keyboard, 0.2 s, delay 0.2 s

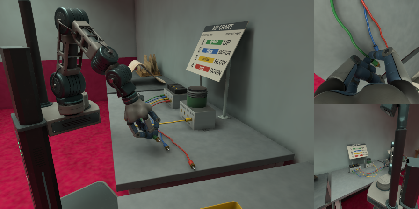R -31 367 731, 40 92 1, 52 -22 -83, 0, tips 0 21 129, 21 0 155, 0 -19 97, 3 0 147. Base. Camera 420, 0 31 95, 100 1 0

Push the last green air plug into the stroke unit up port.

> d5 r8 w18 k2 q8 j1
